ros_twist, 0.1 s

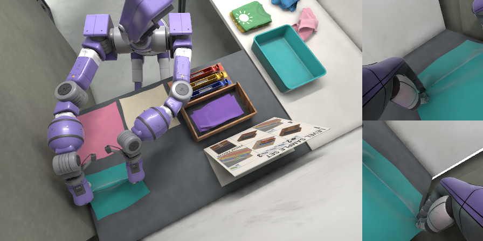R 800 -234 61, 10 -24 -97, 93 36 0, 0, tips 14 37 125, 17 50 125, 7 45 63, -10 43 55. L 731 -52 48, 2 -14 -99, -97 -22 1, 0, tips 17 -46 122, 17 -60 124, 7 -45 63, -10 -43 56. Base. Camera 780 122 933, -31 6 -95, 6 100 4

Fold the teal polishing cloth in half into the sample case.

right_twist: {linear: {x: 0.005, y: 0.000, z: 0.023}, angular: {x: 0.00, y: 0.00, z: 0.00}}
right_gripper: {position: 0.000}
right_thumb: {thumb_x: 0.000, thumb_y: 0.000, thumb_z: 0.000}
right_index: {index_x: 0.000, index_y: 0.000, index_z: 0.000}
right_middle: {middle_x: 0.000, middle_y: 0.000, middle_z: 0.000}
right_ring: {ring_x: 0.000, ring_y: 0.000, ring_z: 0.000}
left_twist: {linear: {x: -0.003, y: 0.003, z: 0.044}, angular: {x: 0.00, y: 0.00, z: 0.00}}
left_gripper: {position: 0.000}
left_thumb: {thumb_x: 0.000, thumb_y: 0.000, thumb_z: 0.000}
left_index: {index_x: 0.000, index_y: 0.000, index_z: 0.000}
left_middle: {middle_x: 0.000, middle_y: 0.000, middle_z: 0.000}
left_ring: {ring_x: 0.000, ring_y: 0.000, ring_z: 0.000}
cmd_vel: {linear: {x: 0.000, y: 0.000}, angular: {z: 0.00}}
